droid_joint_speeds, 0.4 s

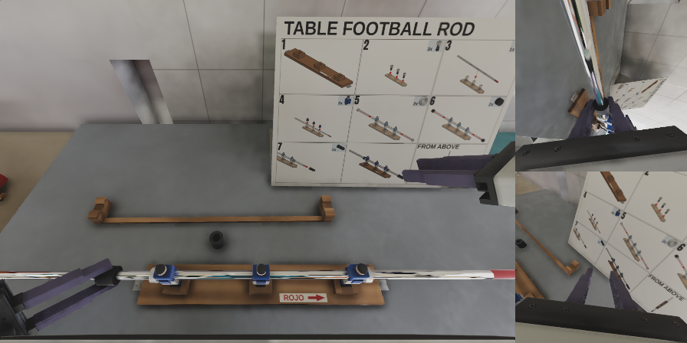R joints -18 56 29 127 -100 72 -16, 433 -331 987, 58 40 -71, 57 -82 0, 42. L joints -49 14 44 121 -71 76 25, 254 291 887, 61 -71 -35, 50 0 87, 32. Torso joints 389. Base. Head 0 52. Camera 145 0 1351, 62 0 -79, 0 -100 0

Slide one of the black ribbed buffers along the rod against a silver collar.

[0.00, 0.00, 0.00, 0.00, 0.00, 0.00, 0.00, 0.67, -0.08, -0.24, -0.28, 0.33, -0.29, -0.18, 0.07, 0.82, 0.000, 0.000, 0.000, 0.000, 0.00, 0.00]
